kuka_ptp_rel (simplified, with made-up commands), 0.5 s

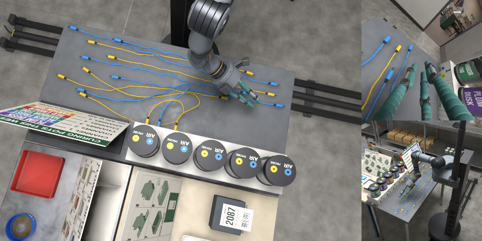R joints -74 92 94 98 -66 -71 96, 436 309 91, 25 83 -50, 14 48 87, 26. Torso joints 950. Base. Camera 773 46 1058, -20 -1 -98, -19 98 3

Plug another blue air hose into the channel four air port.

PTP_REL {A1 1.42, A2 -14.35, A3 4.41, A4 -12.74, A5 -7.87, A6 0.52, A7 9.51}
SET_torso({t1 -1.0})
